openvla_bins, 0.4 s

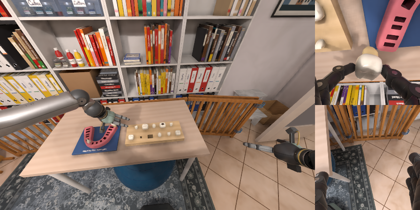R 506 191 507, 9 11 99, 100 1 -9, 126, tips 0 -75 145, 23 74 147, 0 74 147, -23 74 147. L -292 112 721, 6 41 91, -99 -7 10, 38, tips 0 29 145, 23 -94 137, 0 -27 146, -23 -94 137. Base. Camera 1440, 0 -75 -66

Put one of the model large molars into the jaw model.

128 128 128 128 128 128 255 128 128 128 128 128 128 128 128 128 128 128 128 92 129 138 127 108 111 48 128 128 128 128 128 128 128 128 128 128 128 128 128 128 128
